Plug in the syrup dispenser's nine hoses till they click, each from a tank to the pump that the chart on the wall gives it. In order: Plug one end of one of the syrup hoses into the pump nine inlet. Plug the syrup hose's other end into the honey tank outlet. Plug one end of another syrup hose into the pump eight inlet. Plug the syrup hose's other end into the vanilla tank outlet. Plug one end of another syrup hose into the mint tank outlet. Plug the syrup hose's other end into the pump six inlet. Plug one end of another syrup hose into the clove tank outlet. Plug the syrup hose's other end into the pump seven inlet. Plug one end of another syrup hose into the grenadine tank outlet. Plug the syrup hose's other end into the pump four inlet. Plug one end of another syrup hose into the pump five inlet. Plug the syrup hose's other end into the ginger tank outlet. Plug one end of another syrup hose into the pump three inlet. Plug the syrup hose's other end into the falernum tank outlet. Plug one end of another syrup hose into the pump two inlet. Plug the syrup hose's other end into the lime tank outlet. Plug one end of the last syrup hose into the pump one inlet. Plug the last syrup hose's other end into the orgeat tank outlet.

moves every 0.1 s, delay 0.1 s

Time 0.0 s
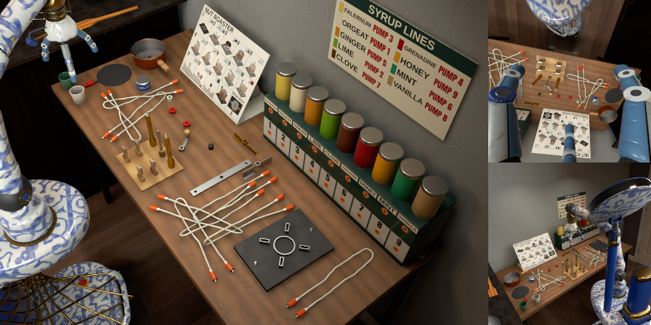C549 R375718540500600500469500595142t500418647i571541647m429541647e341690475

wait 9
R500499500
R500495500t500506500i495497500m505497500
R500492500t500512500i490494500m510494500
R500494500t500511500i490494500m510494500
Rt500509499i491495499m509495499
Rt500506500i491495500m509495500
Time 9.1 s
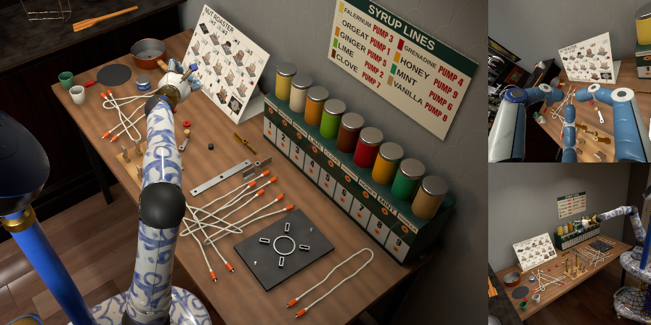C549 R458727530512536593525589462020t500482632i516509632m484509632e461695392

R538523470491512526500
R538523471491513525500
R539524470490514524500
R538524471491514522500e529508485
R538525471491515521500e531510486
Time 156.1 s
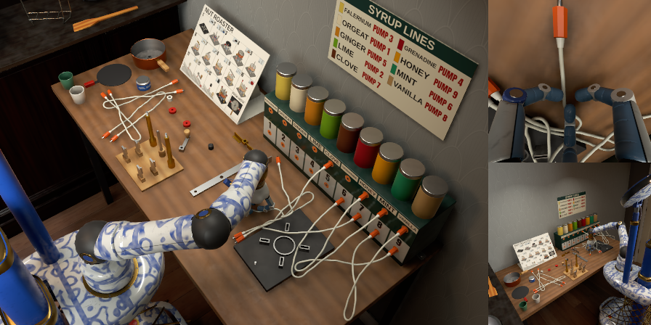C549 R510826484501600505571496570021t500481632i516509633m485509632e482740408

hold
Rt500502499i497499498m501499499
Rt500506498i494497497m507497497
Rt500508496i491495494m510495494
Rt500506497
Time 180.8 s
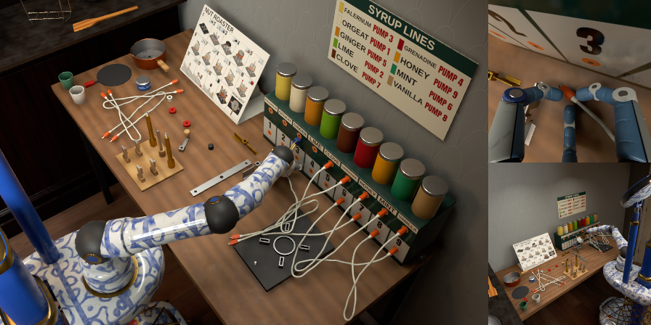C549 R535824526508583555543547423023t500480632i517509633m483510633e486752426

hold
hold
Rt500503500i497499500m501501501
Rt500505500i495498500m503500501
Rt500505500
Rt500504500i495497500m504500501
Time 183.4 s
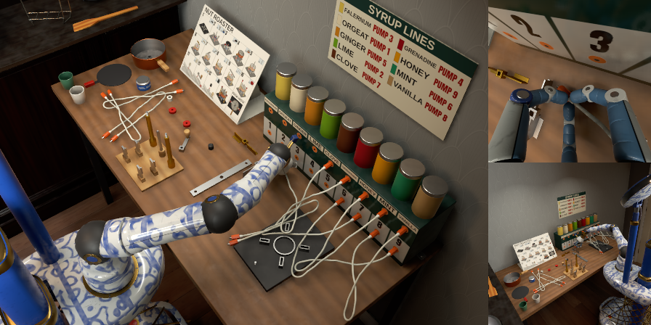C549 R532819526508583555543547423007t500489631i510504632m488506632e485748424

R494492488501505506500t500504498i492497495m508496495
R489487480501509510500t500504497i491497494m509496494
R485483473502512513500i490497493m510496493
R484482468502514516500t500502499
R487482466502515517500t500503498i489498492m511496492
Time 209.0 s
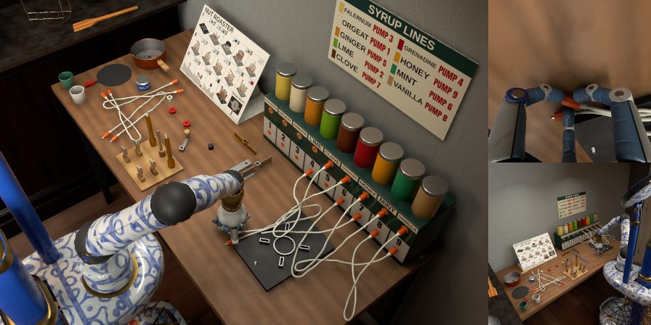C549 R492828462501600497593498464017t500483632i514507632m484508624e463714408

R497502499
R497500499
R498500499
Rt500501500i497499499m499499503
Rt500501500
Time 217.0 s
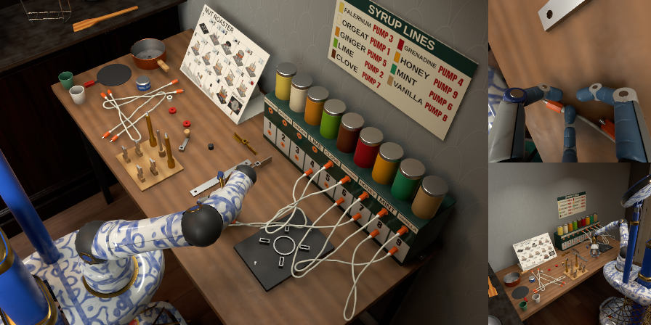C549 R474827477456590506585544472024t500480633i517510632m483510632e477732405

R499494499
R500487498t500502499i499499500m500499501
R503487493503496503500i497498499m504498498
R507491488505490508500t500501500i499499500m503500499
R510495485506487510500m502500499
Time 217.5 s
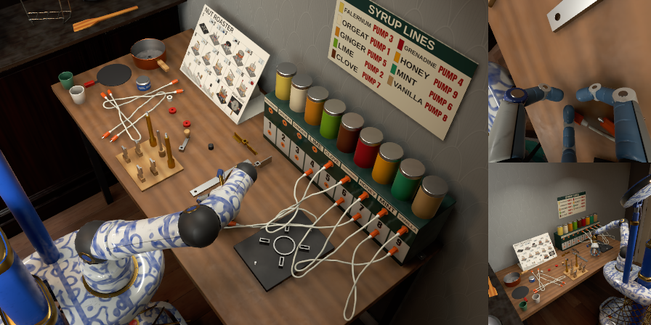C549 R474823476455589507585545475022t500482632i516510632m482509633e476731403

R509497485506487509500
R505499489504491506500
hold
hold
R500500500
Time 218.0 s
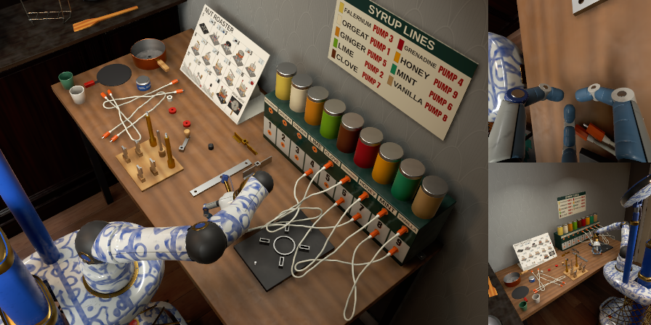C549 R477821470443582505582557494020t500482633i516509632m484509633e479740399

R501500499
R507500497499498499500
R515500495497496497500
R521500494496494496500
R524500493496493496500
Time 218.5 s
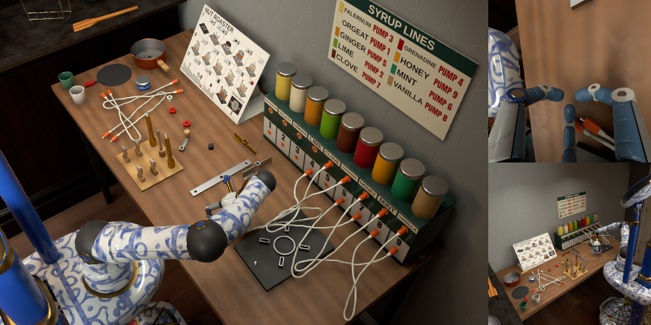C549 R481821468444583502583556495020t500482633i516509632m484509633e480740400

R524500492496493496500
R524500492496493496500
R521503493496494496500
R515508495497495497500
R508511498498497498500
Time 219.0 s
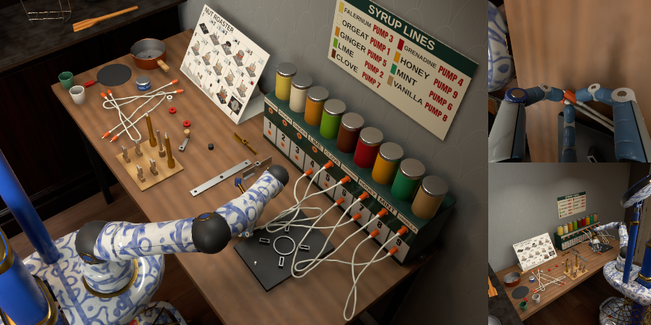C549 R494822464451586489587550502020t500482633i516509632m484509633e482741407

R503513499
R501510503502501502500
R500508507505502505500
R500506508507502507500m498505503
R500504508507503508500
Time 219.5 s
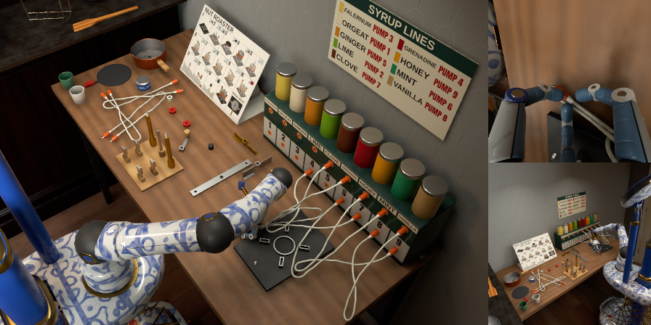C549 R496826465449586489586551503018t500482633i516509632m486503630e484746409

R500503506505502506500m497507504
Rm497508504
R500503500m497509504
hold
Rm497510503
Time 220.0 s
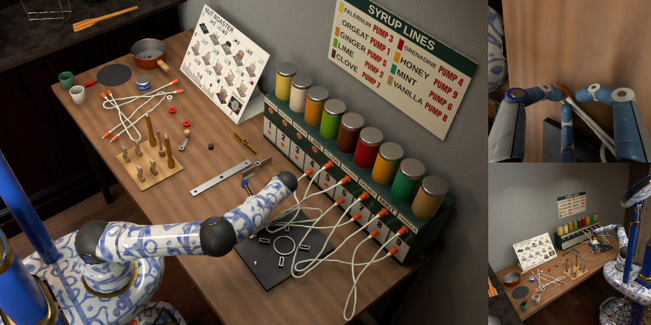C549 R496826468444582495582557504019t500482633i516509632m484504632e485749409

hold
Rm498511503
Rm498511503
Rm498512503
R500506499m499513502
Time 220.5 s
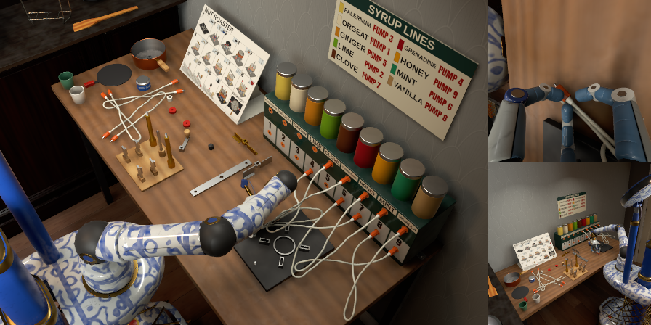C549 R496826468444583495582556504020t500482633i516509632m484505633e485749409

R497508498502501502500t500502500i499499500m502509502
R497509498t500505500i496498501m505502501
Rt500505500i496498500m504500501
Rt500500499i496497500m500502501
Rt500500499i495497500
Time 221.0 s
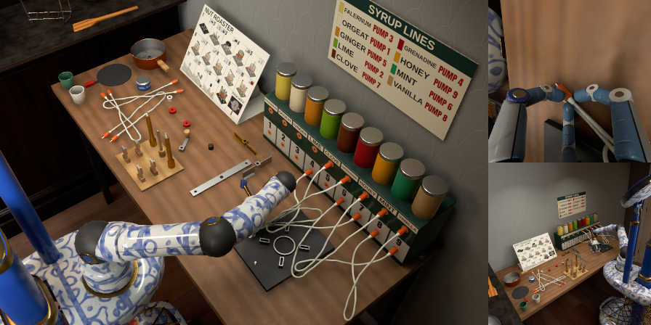C549 R495827467444583495583556503014t500483633i513508633m487505632e485749408

hold
Rt500500501i495497500
Ri497499500
Rt500502499i497498497m503502499
Rt500504499i494497495m506501498
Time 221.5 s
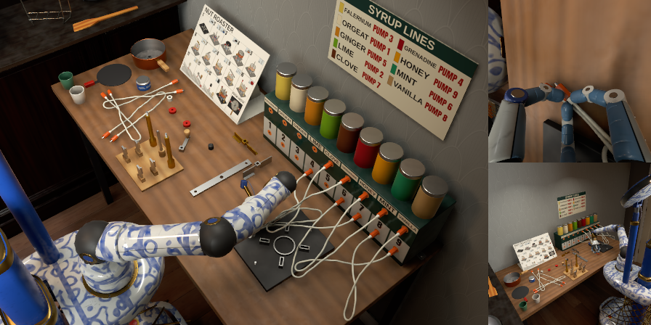C549 R495827468444583495583556504011t500483632i509505634m487503632e485749408

hold
R498504499
R498501499
R498497499
R499493499
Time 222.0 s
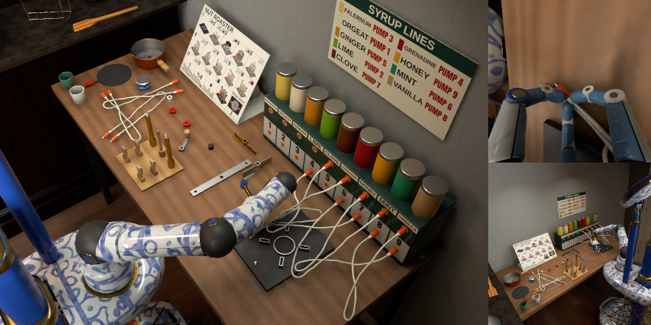C549 R495827467443582496582557504009t500485631i509505633m488504632e485749408

R499490500i495498497m505500498
R500490500
R500493500
hold
hold
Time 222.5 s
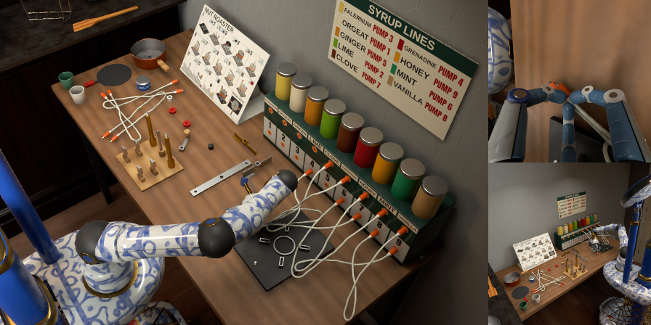C549 R495822467443582497582558504008t500486631i509504633m488505633e484748407

hold
R497497501500501500500t500501500i494497497m506499497
R495495502500502500500t500505498i490495493m510496494
R494494502500502500500t500507496i487493490m513494491
R494493502500503500500t500507496i486492489m514494490
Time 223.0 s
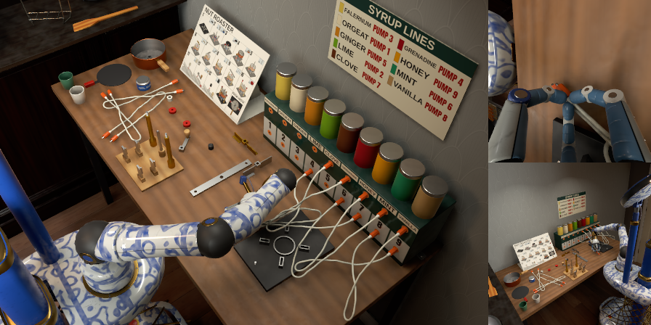C549 R493821468442582498582558502006t500488630i508504633m488505633e484746406

R492493503500504500500t500507497i485492488m515493489
R490494506501506500500t500505498i484494488m516495489
R485494510500509500500
R481493512500511500500i484493488e494491490
R479492513500513500500i483493487e495497485
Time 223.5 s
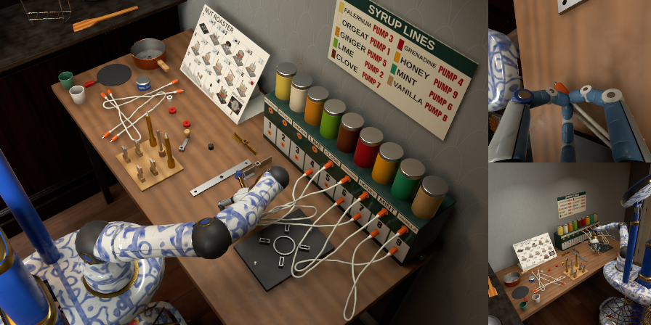C549 R487817472443582505582557493002t500492629i508502633m489502633e482742403

R479492513500513500500t500505498e497503483
R480493513501512501500t500506497i481492485m518493486e497503485
R482494512501510501500t500508495i480491482m520492484e497501489
R488497507501506501500t500508495i479490481m521491483e498500494
Rt500509494i478489480m521491482
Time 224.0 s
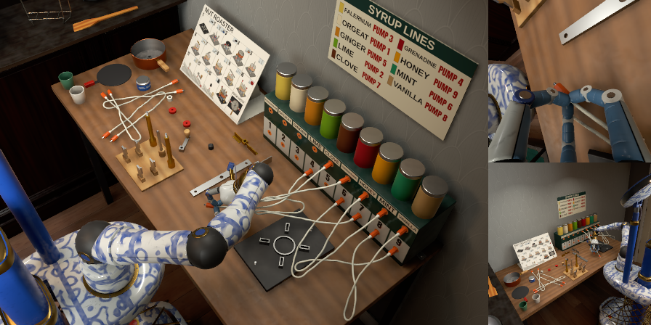C549 R478814478445582517578557476002t500493629i508503634m490503633e480742396

hold
R499500500500500500500
hold
hold
hold
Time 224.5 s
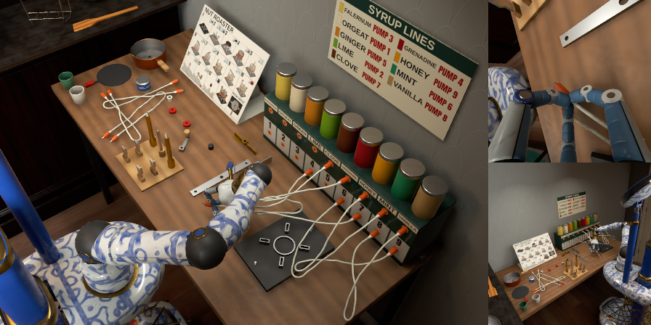C549 R477813479445582518578558475002t500493629i508503634m490503633e479741396

R492497495500497500500
R485494491500495500500
R481493489500493500500i477489480
R480493488500492500500
R480492488500492501500
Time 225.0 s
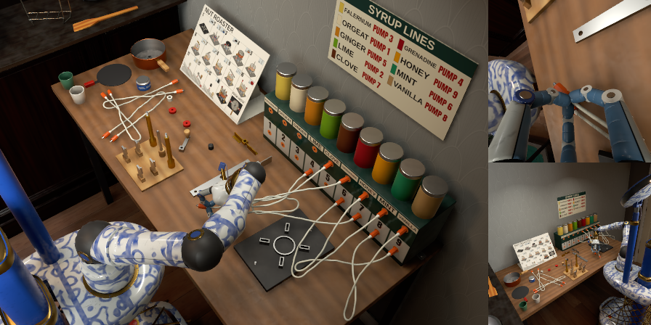C549 R472811475445582513580557481001t500493629i508503634m490503633e478739394

R479491488500492501500
R479491488500492501500
R479492488500492500500
R481492488500493500500
R484493490500494501500
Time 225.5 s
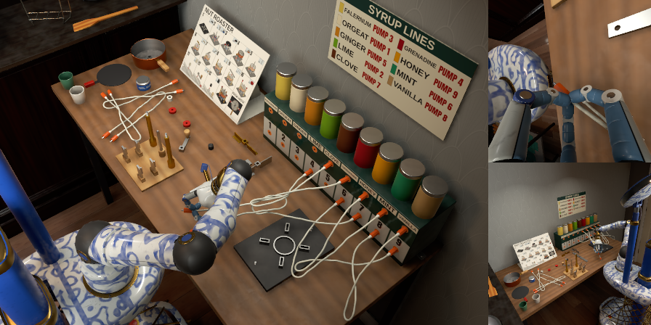C549 R461806468444582506582557493001t500493629i508503634m490503633e474735389

R490496494500496501500
hold
Rm521491481
hold
R499500501500501500500
R502498508500507500500
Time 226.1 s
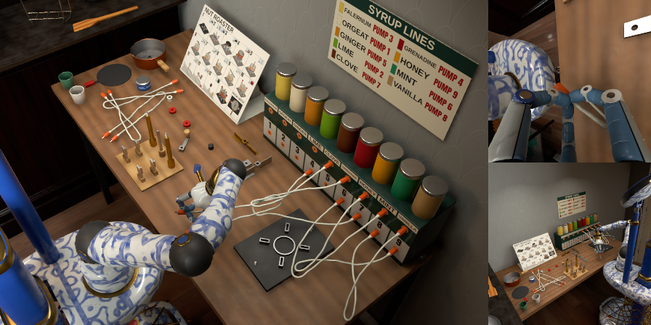C549 R458805466443582503582557496001t500493629i508503634m490503633e472734388

R506496516500514500500e501502500
R511494526500522500500e503507498
R515492533500528500500e506513497
R517491534500530500500e506516495
R518492532501531500500e501505497
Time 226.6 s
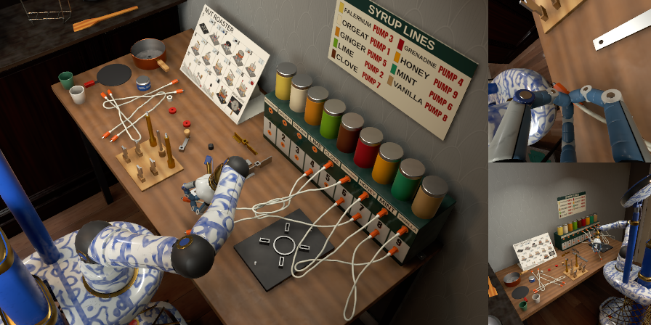C549 R462802477447582520577557470001t500493629i508503634m490503633e474737387

R519493529501531500500e497497497
R520493526500531500500e496494497
R521494524500532499500e492487499
R522495522501531499500e488477503
R524496520501531499500e485471508
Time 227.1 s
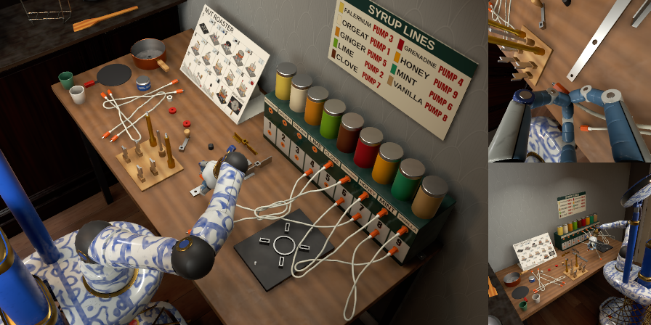C549 R473798494466582546547557433001t500493629i508503634m490503633e473735387

R527496518501531499500e487474510
R531496517500532499500e488476514
R534497516500532499500
R537499514500531498500
R540500512500531498500
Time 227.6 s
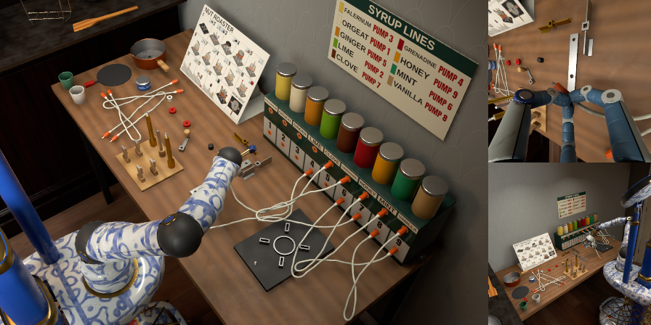C549 R489797504497582557502557418001t500493629i508503634m490503634e466721395

R541500510500531499500
R541500508500530499500
R534499506500525498500
R526498505500519498500
R515498503500511498500
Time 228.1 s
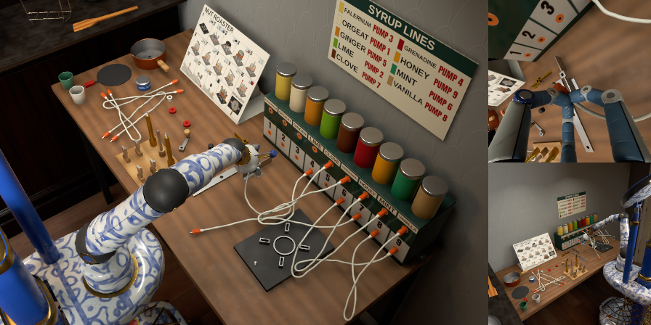C549 R510798510526582551460557428001t500493629i508503634m490503634e458708415

hold
Rt500507495i479490481m520492483
R501499499499501499500t500505498i482491486m517494487
R501499500
R500499500t500505497
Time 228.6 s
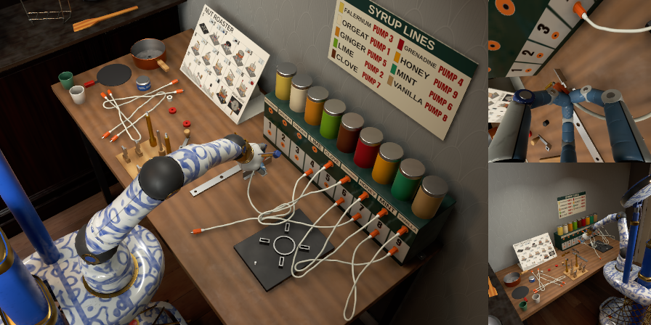C549 R514798510532582548453557433001t500493629i508503634m490502634e456706420

Rt500506497
hold
Ri481491485m517494486
hold
R501500500
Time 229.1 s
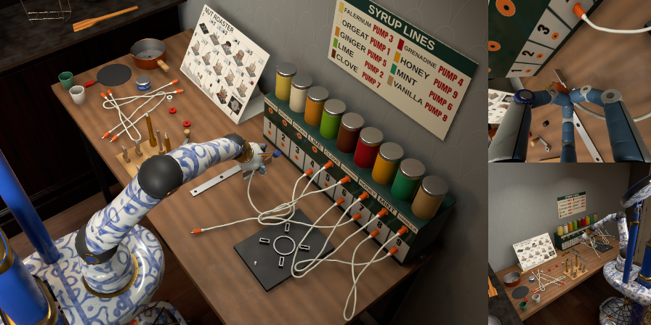C549 R514797510533582547453557433001t500493630i508503635m490502634e456706421

R509503501499503499500
R519507501498507497500
R528509502497510496500t500507496i480491484m518493485
R534510502496512495500t500508494i479490481m520492483
R537512501496513495500t500510493i477489479m522491481
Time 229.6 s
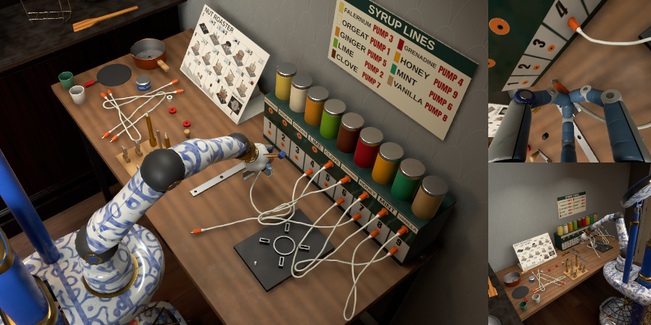C549 R521800511539582542449557436001t500493630i508503635m490502634e457707427

R536511501496513494500i476488478m522491480
R535510498495511494500
R533509496496509495500t500510493
R531508490496506496500
R527507486496503496500e507510507
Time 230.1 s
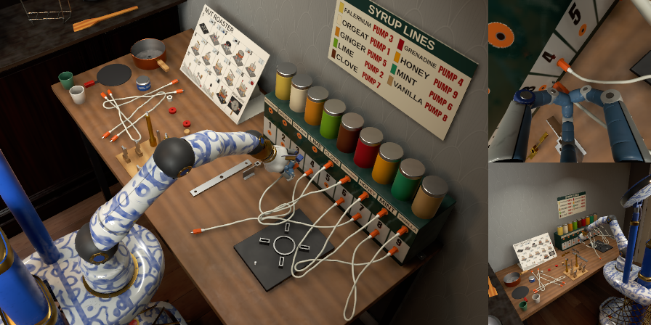C549 R541807510553581526441557443001t500493630i508502635m490502634e461714442

R524507483497501496500i477489479m521491481e507508503
R522507483497500497500t500506496i481491484m518494486e507507500
R519508483495500496500e504506504
R514508485493500494500
R510508487493500495500
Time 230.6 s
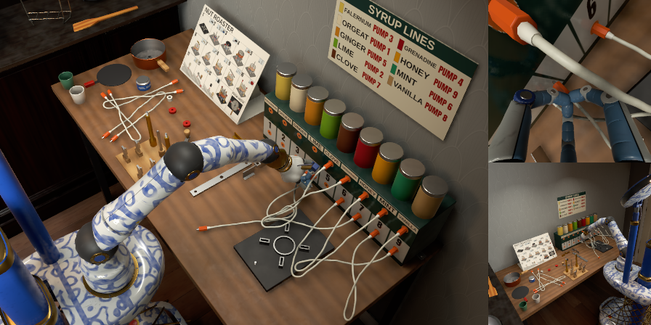C549 R555811501558579519443556440001t500493630i508502635m490502635e465719443

R508508487495500496500
R508507487497500497500
R506506489498500498500
R504504492
R501502497499500499500
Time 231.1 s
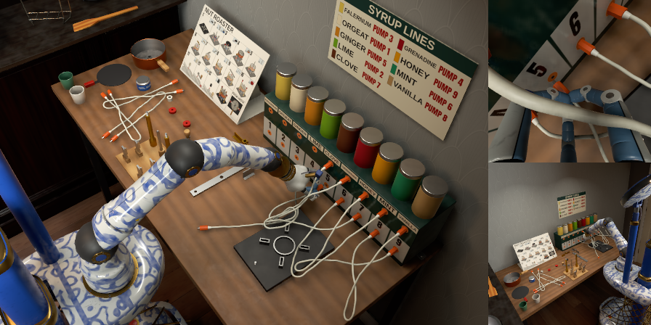C549 R559815494564576512447555435001t500493630i508503635m490502635e466721447

hold
hold
R502499502499497502500
R504499503498495503500
R505499502t500507495i480490483m519493484
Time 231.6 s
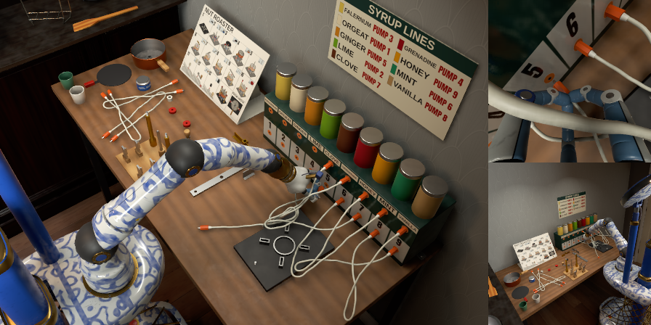C549 R560816494563576512448553433001t500493630i508503635m490502635e466722446

R505499504t500509494i478489481m520492482
R506499505t500510493i477488478m522491480
R506500504i476488478m523491479
R507500505501499500500t500510493m523490479
R508500507i476487477
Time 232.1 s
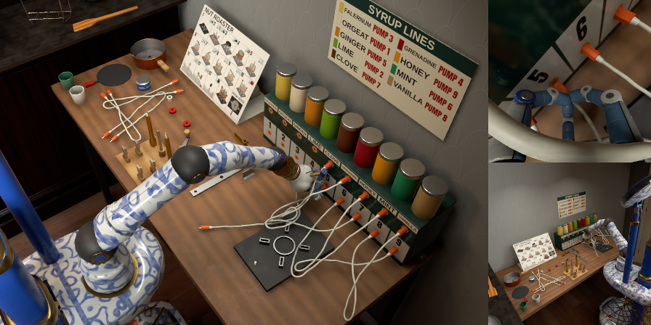C549 R562815495562578512449552431001t500494630i508503635m490503635e469724445

R509499508500499500500
R509500509t500509493
R507501506
R506501505
R501501501
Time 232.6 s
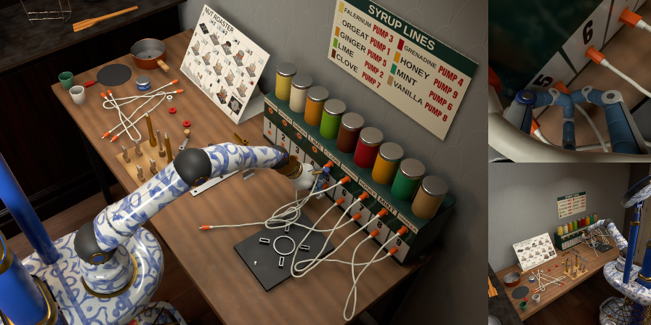C549 R564815497562578513449552431000t500495629i508505635m490504635e471726445

R497501498
R497501497i476486477
Rt500509494i477488480m521491481
Rt500510493i476488478m522491479
Ri475487477m523490478
Ri476488477
